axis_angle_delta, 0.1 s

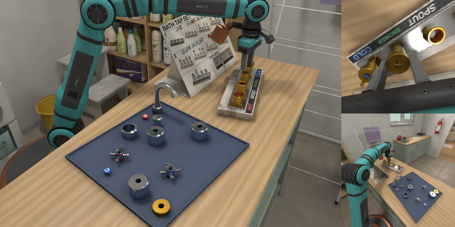R 844 33 105, 0 0 -100, -60 -80 0, 44. Base. Camera 567 -1078 652, -2 82 -58, 100 2 -1

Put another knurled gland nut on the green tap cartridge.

position: 0.0 0.0 -1.6; gripper: 3.4
base: 0.0 0.0 0.0
